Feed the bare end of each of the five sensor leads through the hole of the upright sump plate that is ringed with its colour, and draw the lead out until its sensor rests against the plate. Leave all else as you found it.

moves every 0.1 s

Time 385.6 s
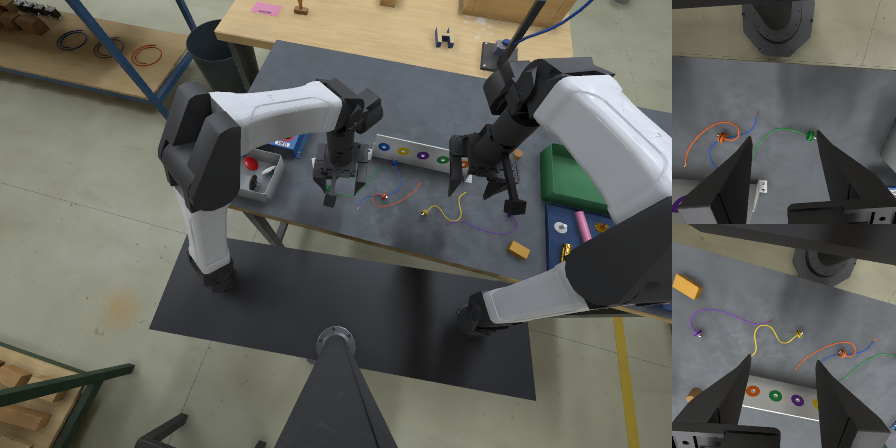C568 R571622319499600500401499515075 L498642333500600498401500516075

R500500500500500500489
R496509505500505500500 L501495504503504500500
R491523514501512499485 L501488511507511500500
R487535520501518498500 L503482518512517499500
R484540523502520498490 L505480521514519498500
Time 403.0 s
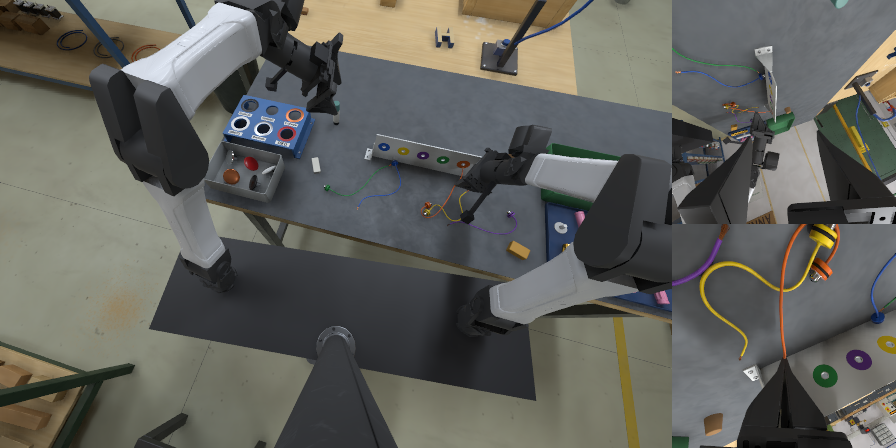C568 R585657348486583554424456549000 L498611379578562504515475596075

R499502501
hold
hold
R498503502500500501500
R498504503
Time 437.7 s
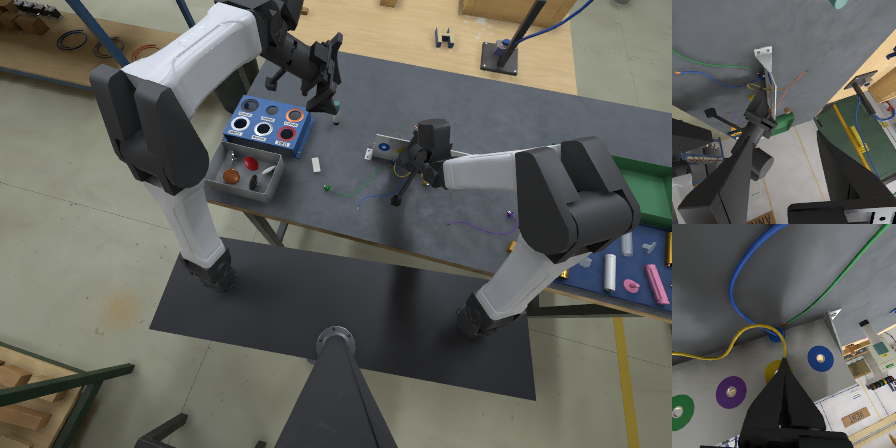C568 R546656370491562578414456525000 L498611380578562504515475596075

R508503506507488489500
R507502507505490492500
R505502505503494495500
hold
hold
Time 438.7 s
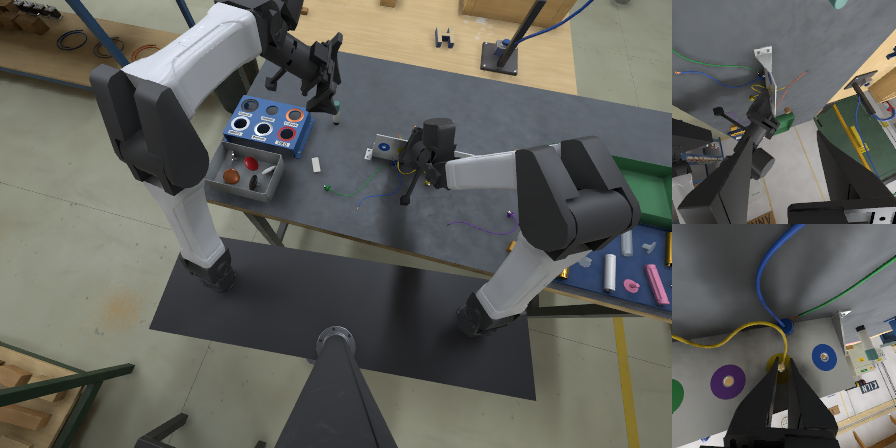C568 R547655372488558580408464513016 L498611380578562504515474596075

R499496493499501500500
R500494492499501501504
R500490486499500502500
R502487480498499504500
R510489474494497507500
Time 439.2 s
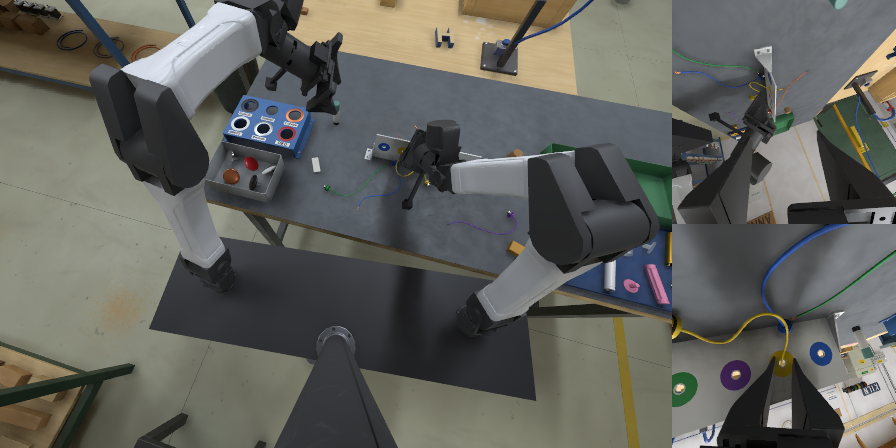C568 R548653366486561578409462514020 L498611380578562504515474596075

R519493473491495510500
R519497480492497508500
hold
hold
hold
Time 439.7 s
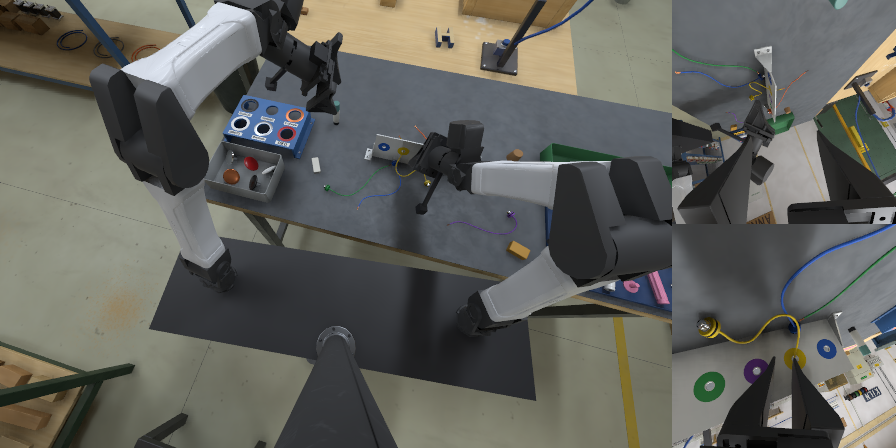C568 R553652361479565573412455514020 L498611380578562504515474596075

R499476500498499498511
R498455506495498497514
R496448521491498495500
R492457535487497494500
R489475540483497493500
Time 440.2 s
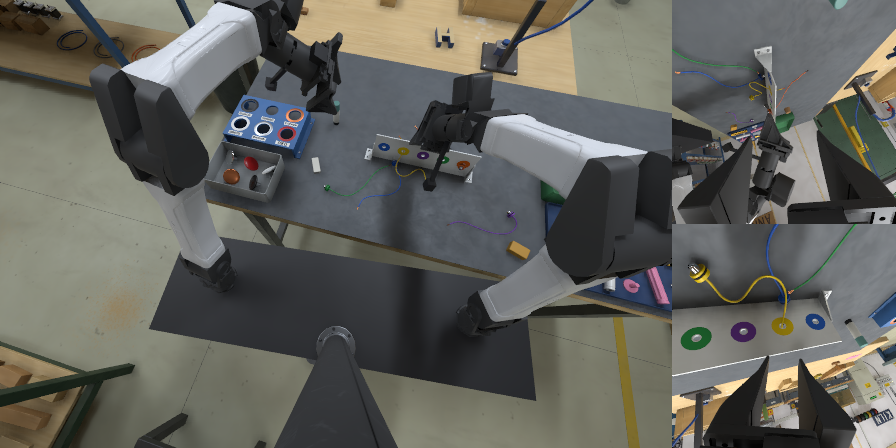C568 R551636369482576562409463518034 L498611380578562504515475596075

R489493537479497492500
R490506526477497492500
R492512517476497491500
R494518508477497492500
R495524503480497493500
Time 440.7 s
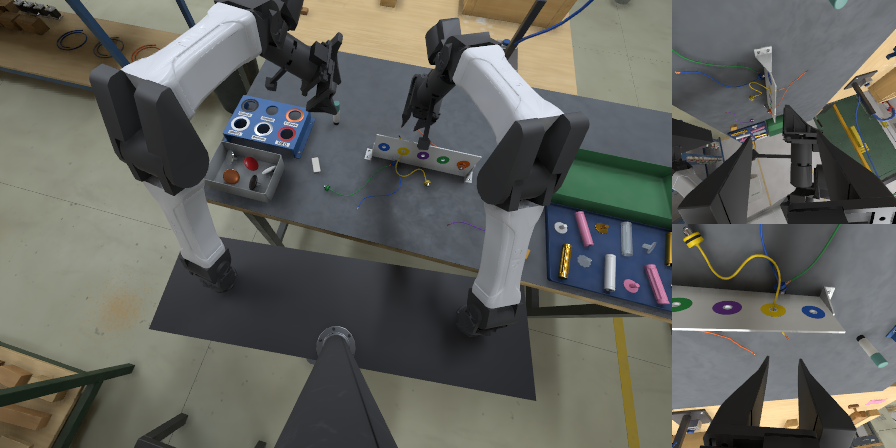C568 R548637381490593534405481524034 L498611380578562504515474596075

R498533501485497495500
R500537502490497497500
R501529501494498499500
R499516500
hold
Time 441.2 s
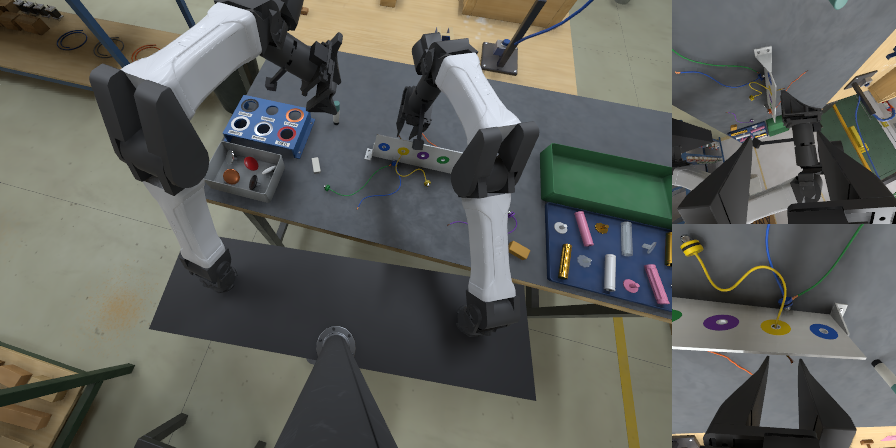C568 R547646382492597524404486524034 L498611380578562504515475596075

hold
R499505500500500500500
R496504501501500501500
R496505501
R496503501
R495502502
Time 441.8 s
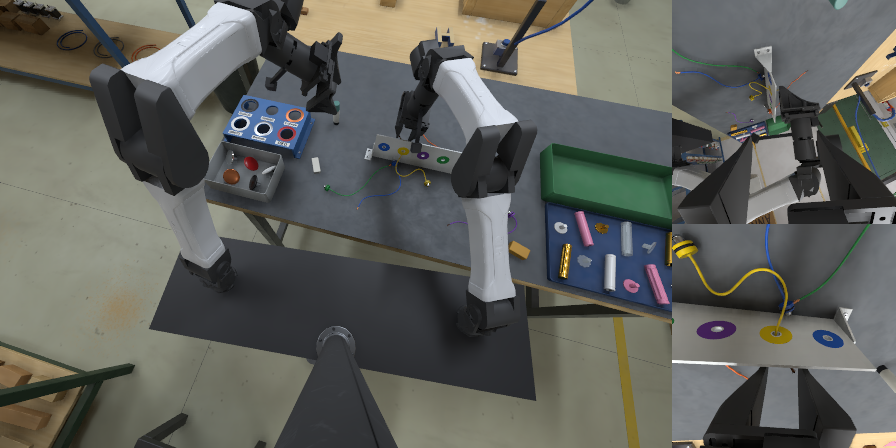C568 R547650382492597523404487524034 L498611380578562504515475596075

R495502502
R495499502503500502500
R495495501503500502466
hold
R497491502502501501500
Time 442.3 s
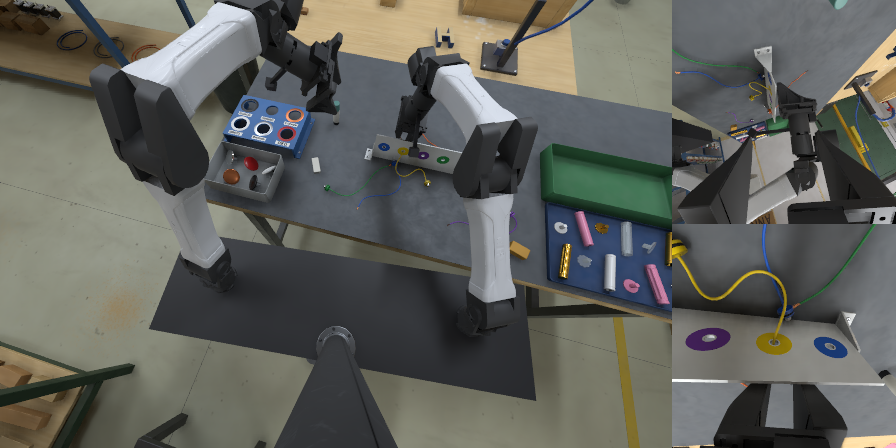C568 R547653381491597523404486524012 L498611380578562504515475596075

hold
R496491502
hold
hold
R505485506506505498500
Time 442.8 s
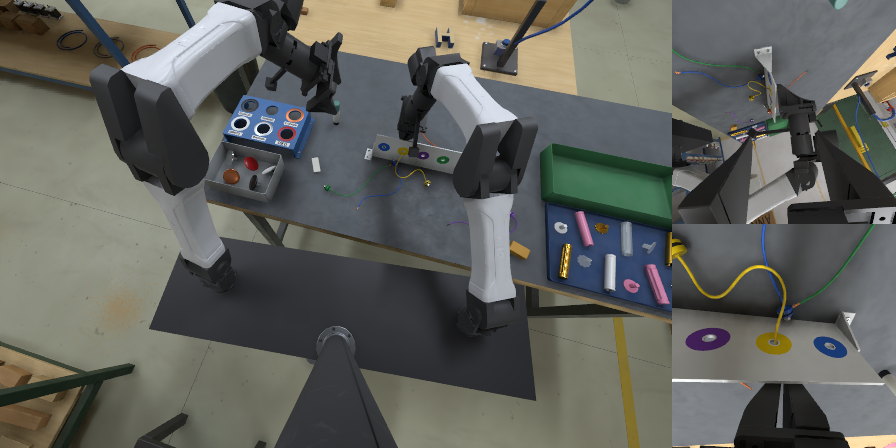C568 R547653381492597523404486524002 L498611380578562504515475596075

R513480511510510495500
R519477517513512494500
R525478521514512494500
R532483522514512494500
R538489521512511494500
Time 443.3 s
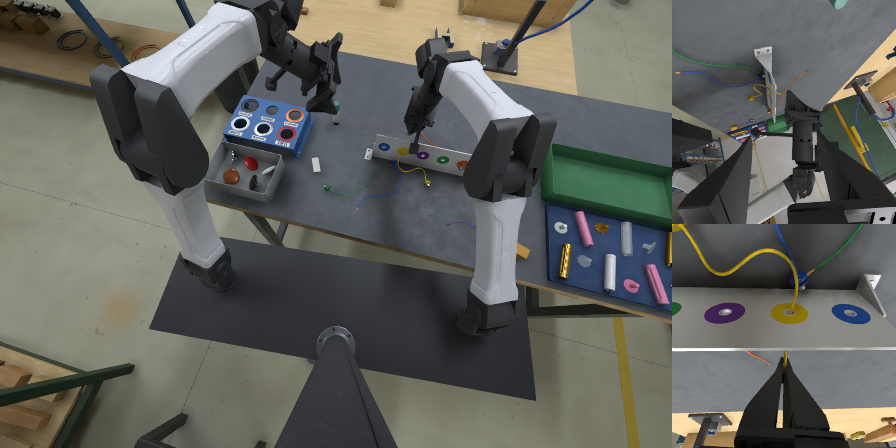C568 R555649388505592538408490537002 L498611380578562504515475596075

R541493519510509494500
R542495518509507494500
R541495515509506494500
R541496515509506494500
R541500514507506494500
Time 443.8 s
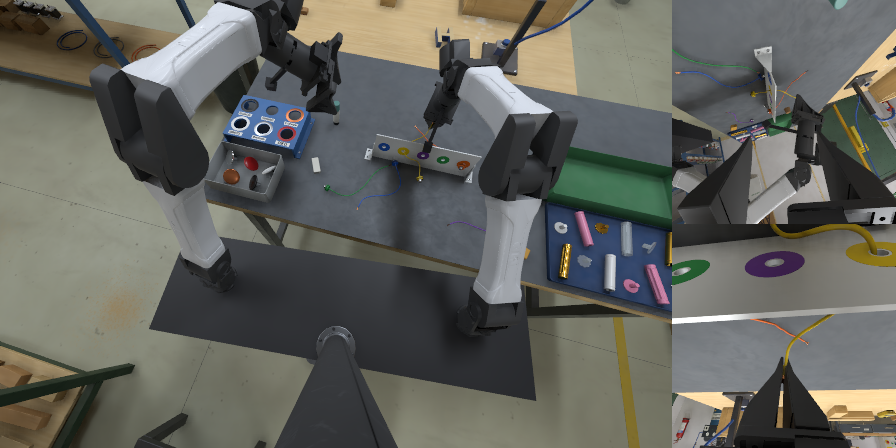C568 R573650395518586547412493546002 L498611380578562504515475596075

R542503516506506494500
R542497520507506493500
R541494524507506493500
R537496523506505494500
R531504518503504496500
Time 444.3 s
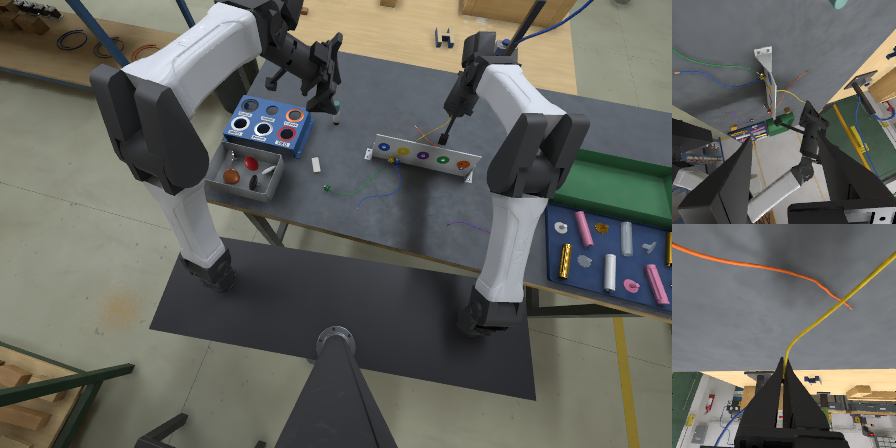C568 R589647404529579554415494553002 L498611380578562504515475596075

R524510511
R519512506499501498500
R515511504
R512510505499500500500
R511511506
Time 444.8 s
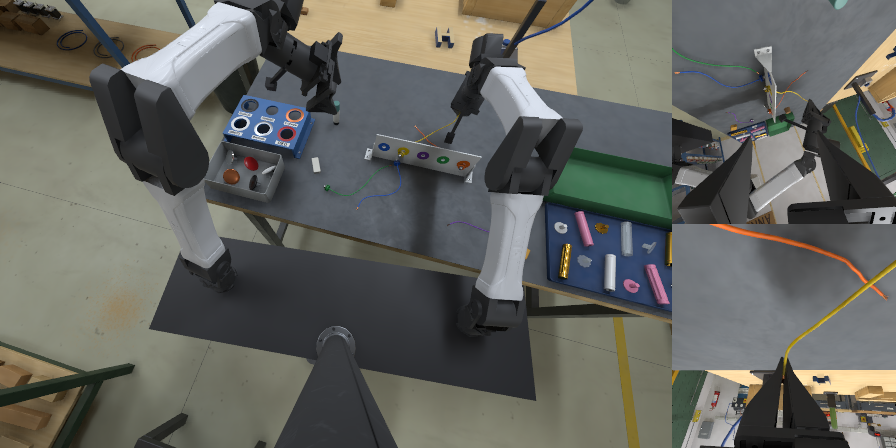C568 R595650407531578554416496554002 L498611380578562504515475596075

R511512505
R512514505
R511513505
R509510503
R507507501
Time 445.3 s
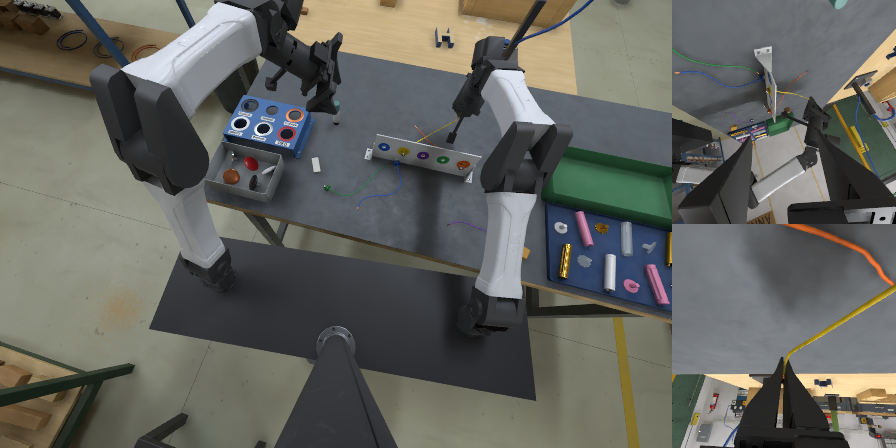C568 R598654409530579553416495554002 L498611380578562504515475596075

hold
hold
R508499502501500498500
R510494504503501498500
R512493505503501497500
R513494506503501497500
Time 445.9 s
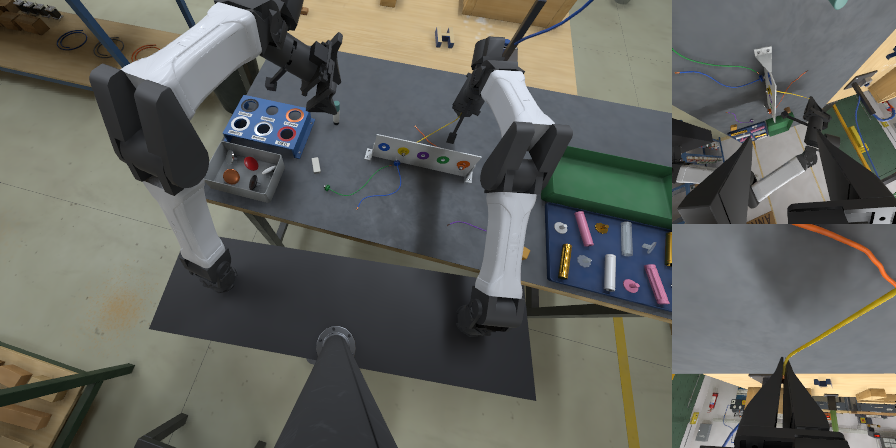C568 R599653410530579554416495554002 L498611380578562504515475596075

R514493506
hold
hold
hold
R506517502500501500500
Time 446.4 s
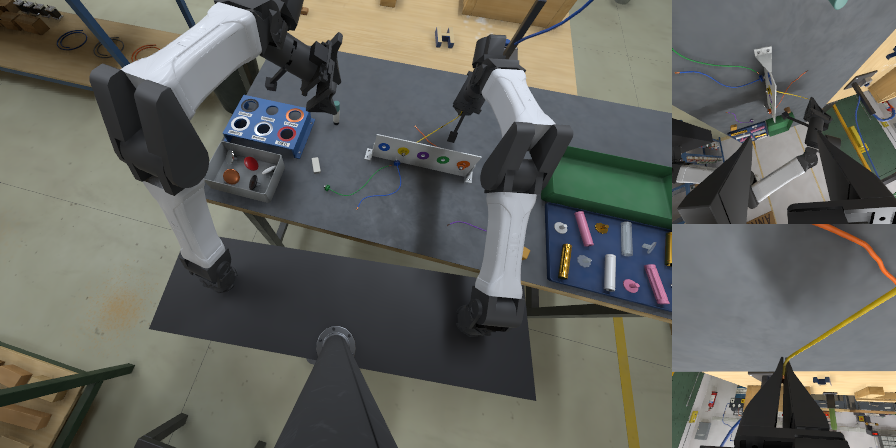C568 R598652410530578555415495553002 L498611380578562504515475596075

R499535500497501502514
R499541499496501502500
R500532499497501501505
R498505500500500501500
R497483499502500501500
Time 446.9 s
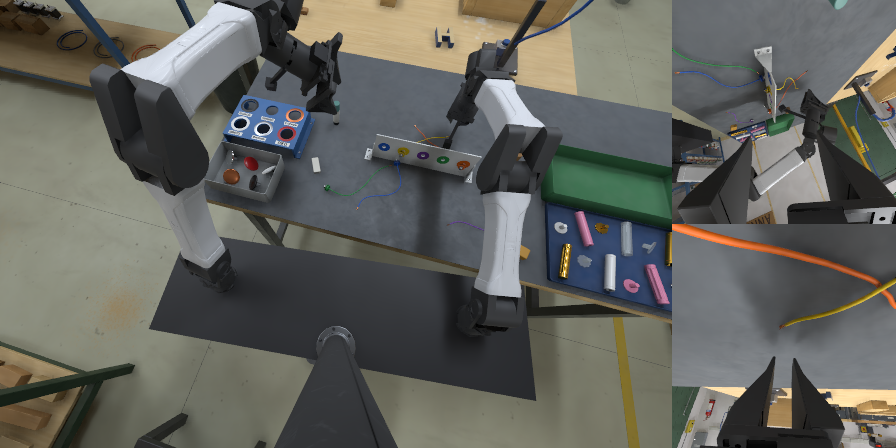C568 R597661410528581552415495553020 L498611380578562504515475596075

R497474494
R497468491501501500500
R497470494
hold
R498484500
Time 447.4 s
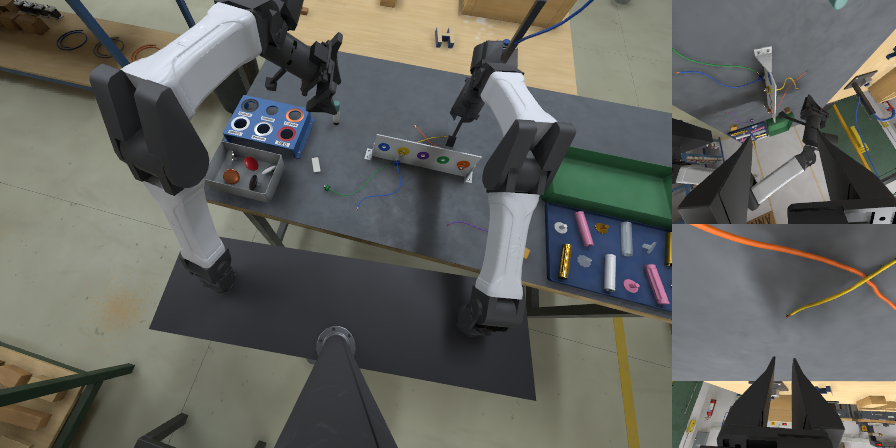C568 R597655407528581551416495553020 L498611380578562504515475596075

hold
hold
R497470497502500499504
R497449493503498498506
R498441482503493499500
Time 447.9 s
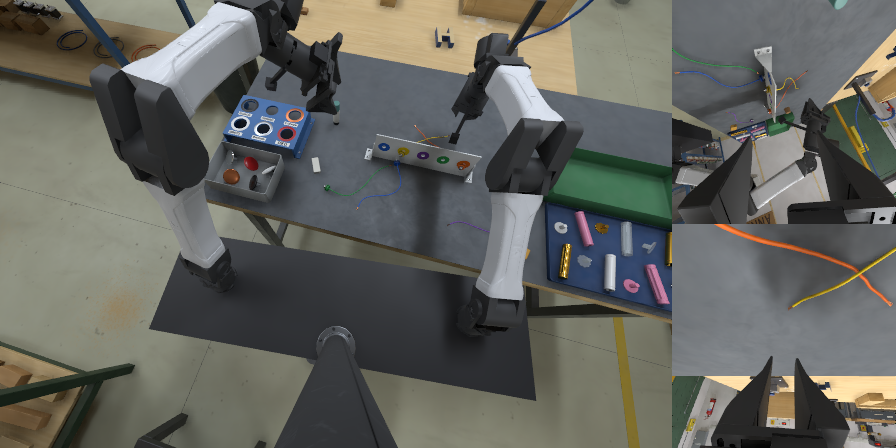C568 R597647405528581552415496552026 L498611380578562504515475596075

R500446473503488500500
R497465464500483501500
R499481461498480502500
R500493458495479501500
R501498456494479501500
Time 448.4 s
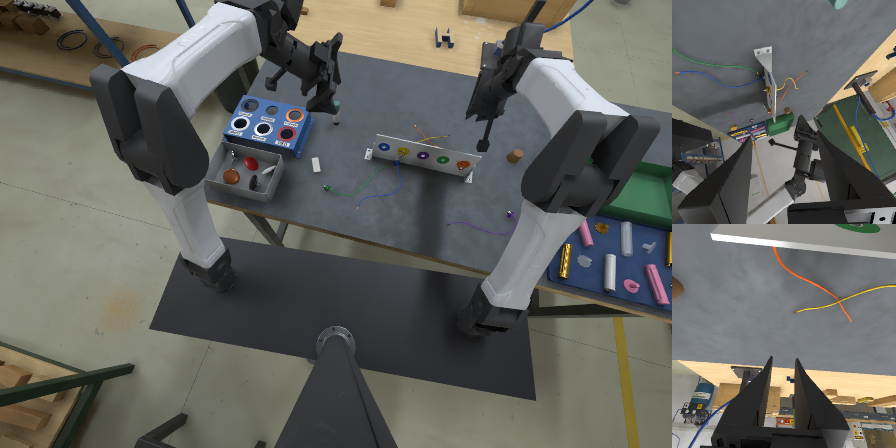C568 R595637388511583554404495526026 L498611380578562504515475596075

R499498457495479501500
R498496459496478500500
R498494459496478500500
R498494457495478500500
R499495455494478500500
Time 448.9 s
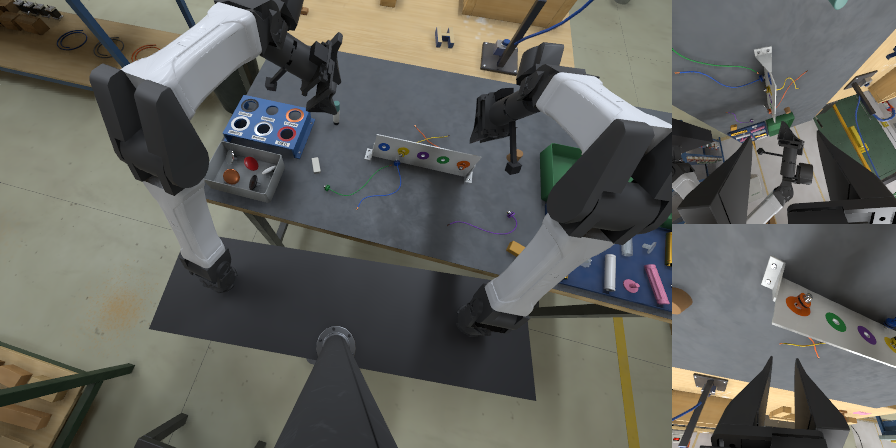C568 R594638369493588546400496492026 L498611380578562504515475596075

R498496455494478499500
R498497455494478499500
R497497455494479499500
R497497455495479499500
R497497455495478498500
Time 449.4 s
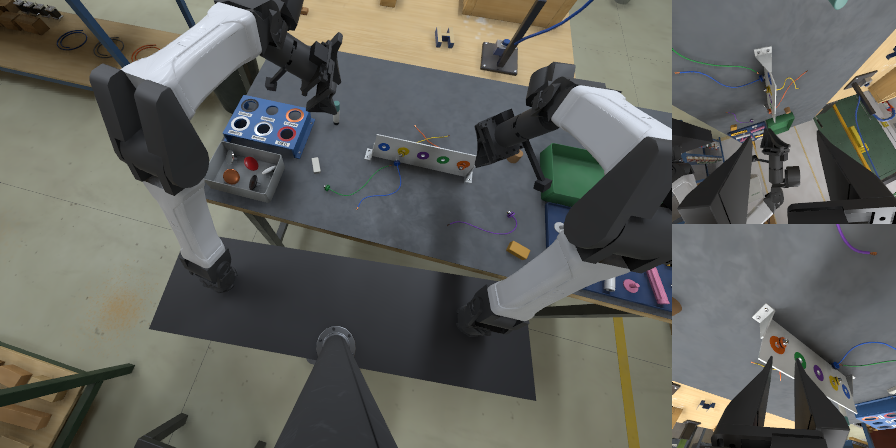C568 R594638350481592533409496459026 L498611380578562504515475596075

R497498455495478498500
R497498456495478497500
R497499456495478497500
R498499456496478496500
R499502457496478496500
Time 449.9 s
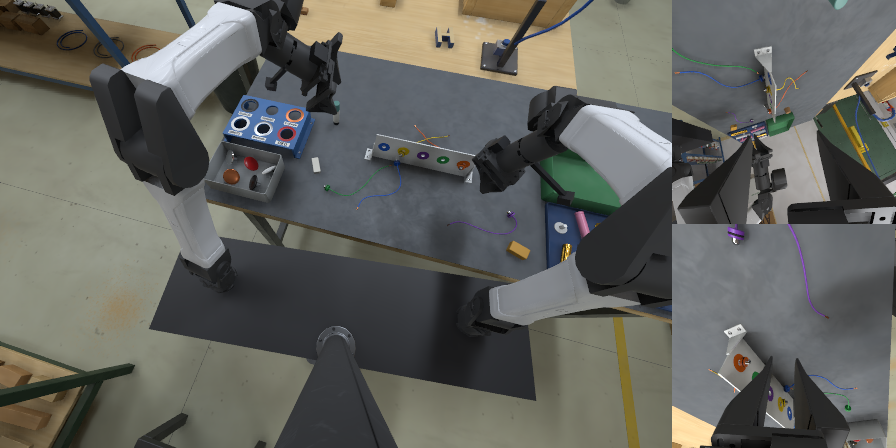C568 R593638331477596519428497430026 L498611380578562504515475596075

R499507459496479495500
R499518469497480495500
R499529479498481495500
R499538488498483496500
R498542494497486497500
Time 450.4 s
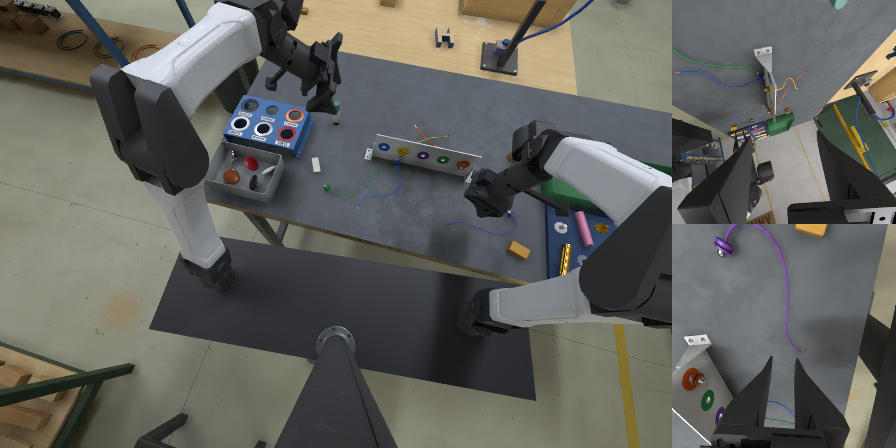C568 R592649320480598509451498413026 L498611380578562504515475596075

R499545496497488498500
R499543497497490498500
R499530496498493498500
hold
hold
